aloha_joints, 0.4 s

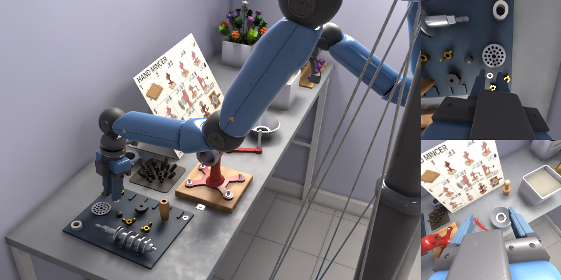R joints -18 -25 143 -13 -73 16, 413 -160 281, 73 0 -68, 0 -100 0, 78. L joints 20 19 66 -8 -83 74, 519 404 44, -1 14 -99, 100 6 0, 26. Torso joints 845. Base. Camera -384 931 901, 58 -59 -55, -71 -71 1
[0.345, 0.336, 1.154, -0.132, -1.451, 1.295, 0.27, -0.313, -0.433, 2.502, -0.234, -1.277, 0.285, 0.83, 0.845, 0.000, 0.000, 0.000]

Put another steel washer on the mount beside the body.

[0.345, 0.355, 1.054, -0.133, -1.369, 1.298, 0.27, -0.312, -0.433, 2.503, -0.233, -1.276, 0.284, 0.83, 0.845, 0.000, 0.000, 0.000]
